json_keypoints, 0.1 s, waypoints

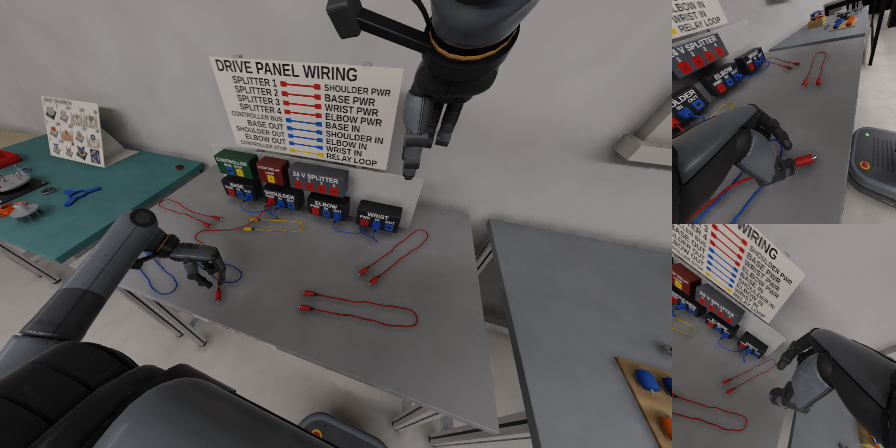R 436 28 443, 0 0 -100, 100 0 0, 16, tips 17 24 124, 26 69 125, 6 44 75, -13 40 67. L 328 470 41, -22 -27 -94, -74 68 -2, 4, tips 18 -32 122, 25 -61 123, 6 -43 74, -13 -40 66. Base. Head 20 44. Camera 127 28 598, 67 25 -69, 35 -94 0
{"right": {"points": [436.1, 28.1, 563.2, 417.9, 28.1, 443.2, 454.1, 28.1, 443.2], "thumb": [17.1, 23.8, 123.8], "index": [25.5, 68.9, 124.7], "middle": [5.6, 44.1, 75.3], "ring": [-13.1, 40.1, 67.0]}, "left": {"points": [354.9, 501.8, 153.8, 319.5, 477.8, 41.1, 336.8, 461.8, 41.5], "thumb": [17.6, -32.1, 122.0], "index": [24.8, -61.0, 123.1], "middle": [5.6, -43.4, 74.0], "ring": [-13.1, -40.5, 66.0]}, "base": [0.0, 0.0, 0.000], "head": [0.355, 0.769]}

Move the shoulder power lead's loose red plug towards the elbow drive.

{"right": {"points": [436.1, 28.6, 563.3, 417.9, 28.6, 443.4, 454.1, 28.6, 443.3], "thumb": [17.1, 23.9, 123.8], "index": [25.4, 69.2, 124.8], "middle": [5.6, 44.1, 75.4], "ring": [-13.1, 40.1, 67.1]}, "left": {"points": [346.1, 496.7, 132.7, 308.7, 473.9, 20.0, 330.8, 453.3, 20.8], "thumb": [16.5, -26.4, 124.0], "index": [24.8, -65.6, 125.1], "middle": [5.6, -44.3, 73.8], "ring": [-13.3, -40.0, 66.0]}, "head": [0.364, 0.769]}
